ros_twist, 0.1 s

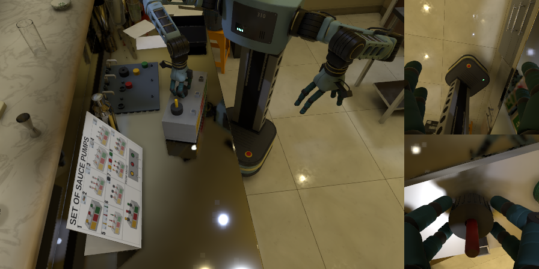R 451 -152 156, 0 0 -100, -99 -13 0, 43, tips 19 -30 131, 19 30 131, -19 29 130, -19 -29 131. L 422 380 337, 0 0 -100, 73 -69 0, 112, tips 19 66 131, 19 -66 131, -19 -66 131, -19 66 131. Base. Camera 1162 379 1000, -52 -31 -80, -51 86 0

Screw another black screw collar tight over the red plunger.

right_twist: {linear: {x: -0.005, y: 0.005, z: -0.003}, angular: {x: 0.03, y: -0.06, z: 2.01}}
right_gripper: {position: 0.043}
right_thumb: {thumb_x: 0.000, thumb_y: 0.000, thumb_z: 0.000}
right_index: {index_x: 0.000, index_y: 0.000, index_z: 0.000}
right_middle: {middle_x: 0.000, middle_y: 0.000, middle_z: 0.000}
right_ring: {ring_x: 0.000, ring_y: 0.000, ring_z: 0.000}
left_twist: {linear: {x: 0.000, y: 0.000, z: 0.000}, angular: {x: 0.00, y: 0.00, z: 0.00}}
left_gripper: {position: 0.112}
left_thumb: {thumb_x: 0.000, thumb_y: 0.000, thumb_z: 0.000}
left_index: {index_x: 0.000, index_y: 0.000, index_z: 0.000}
left_middle: {middle_x: 0.000, middle_y: 0.000, middle_z: 0.000}
left_ring: {ring_x: 0.000, ring_y: 0.000, ring_z: 0.000}
cmd_vel: {linear: {x: 0.000, y: 0.000}, angular: {z: 0.00}}
